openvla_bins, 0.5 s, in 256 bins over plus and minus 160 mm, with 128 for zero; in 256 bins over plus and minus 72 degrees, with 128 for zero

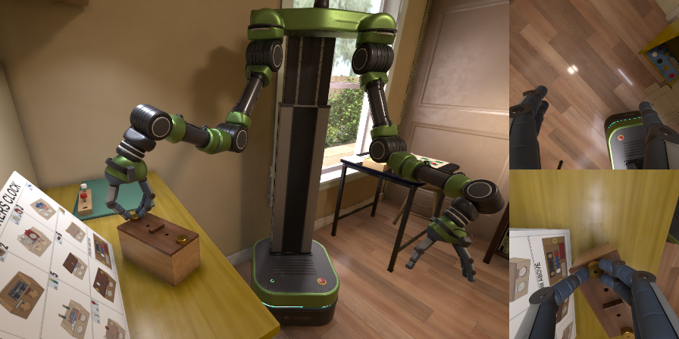R -310 109 616, -3 94 34, 75 -20 63, 13, tips 0 -15 145, 12 15 147, -12 15 146. L 532 288 695, -8 99 12, -97 -11 21, 126, tips 0 75 145, 12 -74 147, -12 -74 147. Base. Camera 1258, 3 -94 -34

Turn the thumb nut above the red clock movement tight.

128 128 129 124 225 163 28 128 128 128 128 128 127 128 128 129 128 128 128 128 128 128 255 128 128 128 128 128 128 128 128 128 128 128 128
